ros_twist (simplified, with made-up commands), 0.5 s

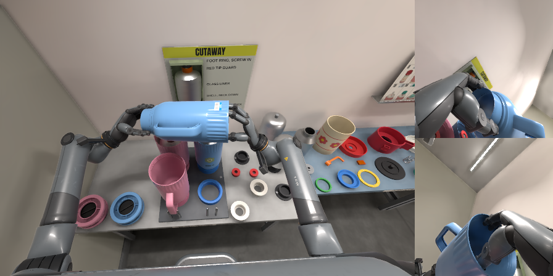R 499 -64 447, 19 98 2, 27 -8 96, 89, tips 17 -1 125, 29 104 123, 6 104 126, -18 103 122. L 541 172 438, -16 -97 16, -96 11 -27, 75, tips 16 -1 124, 28 -91 127, 6 -95 125, -17 -92 121. Base. Camera 125 -4 869, 61 -3 -79, -5 -100 0

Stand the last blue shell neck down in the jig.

right_twist: {linear: {x: -0.001, y: 0.002, z: -0.007}, angular: {x: -0.01, y: -0.01, z: 0.00}}
right_gripper: {position: 0.096}
right_thumb: {thumb_x: 0.003, thumb_y: -0.010, thumb_z: -0.006}
right_index: {index_x: -0.001, index_y: -0.009, index_z: 0.002}
right_middle: {middle_x: 0.000, middle_y: 0.007, middle_z: -0.004}
right_ring: {ring_x: 0.000, ring_y: 0.009, ring_z: -0.005}
left_twist: {linear: {x: 0.000, y: 0.000, z: 0.000}, angular: {x: 0.00, y: 0.00, z: 0.00}}
left_gripper: {position: 0.061}
left_thumb: {thumb_x: 0.000, thumb_y: 0.000, thumb_z: 0.000}
left_index: {index_x: 0.000, index_y: -0.002, index_z: -0.001}
left_middle: {middle_x: 0.000, middle_y: 0.000, middle_z: 0.000}
left_ring: {ring_x: 0.000, ring_y: 0.000, ring_z: 0.000}
cmd_vel: {linear: {x: 0.000, y: 0.000}, angular: {z: 0.000}}
